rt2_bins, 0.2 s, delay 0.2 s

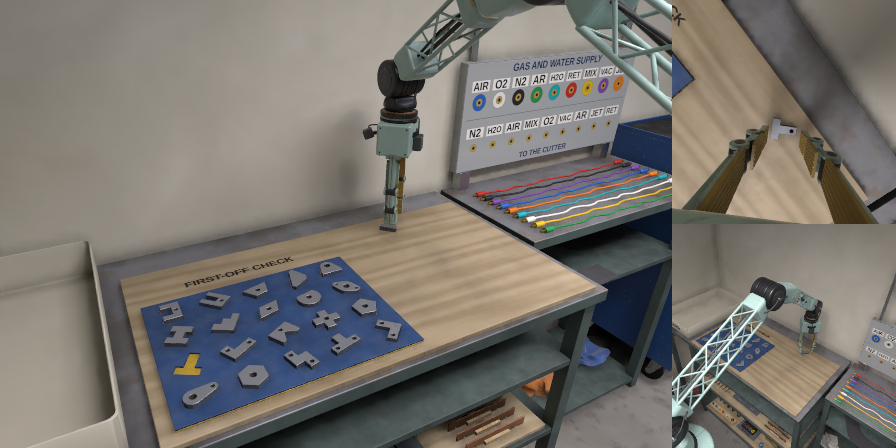R -22 -974 923, 0 1 -100, -75 -67 -1, 62. Base. Camera 714 -21 1485, -45 -77 -45, -86 51 0

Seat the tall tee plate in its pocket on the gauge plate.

0 128 128 128 128 128 128 165 128 128 128
